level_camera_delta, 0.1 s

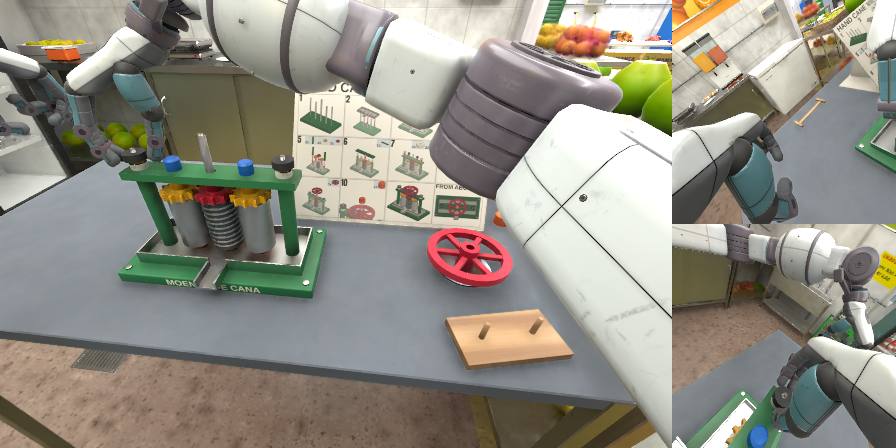R -320 182 446, -1 100 -5, -99 -2 -13, 37, tips 21 29 153, 33 86 155, 9 87 155. L -539 180 537, 0 100 0, -38 0 -92, 17, tips 25 -32 134, 25 -84 136, 9 -54 93. Base. Head 8 36. Camera 393, 0 59 81, 100 0 0

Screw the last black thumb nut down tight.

R501499499500499500499t500500500i500499500m500500500 L501498499500500500501t500500500i500499500m500500499 B500500500 E501500
